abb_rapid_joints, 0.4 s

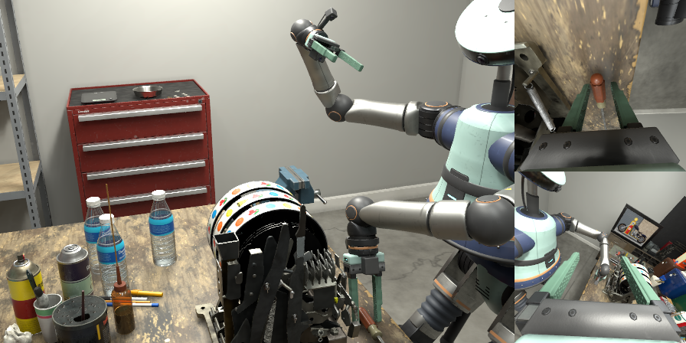R joints 86 49 -25 84 -36 95 -50, 358 -189 1321, -15 96 -25, 91 23 35, 80. L joints 89 27 -104 94 -104 93 -23, 463 182 836, 7 36 -93, -100 4 -6, 40. Torso joints 303. Camera 941 1044 1540, -25 -90 -35, -96 28 -2
T_ROB_R: MoveAbsJ [85.9,48.7,-25.3,83.9,-36.5,95.5,-49.7], vmax, fine, tool0;
T_ROB_R: g_MoveTo 80.0;
T_ROB_L: MoveAbsJ [89.1,26.7,-104.3,93.8,-103.7,93.3,-23.2], vmax, fine, tool0;
T_ROB_L: g_MoveTo 40.1;
Set_torso [303.2];

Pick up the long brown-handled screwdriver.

T_ROB_R: MoveAbsJ [86.0,48.7,-25.3,83.8,-36.5,95.5,-49.7], vmax, fine, tool0;
T_ROB_L: MoveAbsJ [89.0,26.9,-104.2,93.9,-103.8,93.0,-23.4], vmax, fine, tool0;
T_ROB_L: g_MoveTo 0.0;
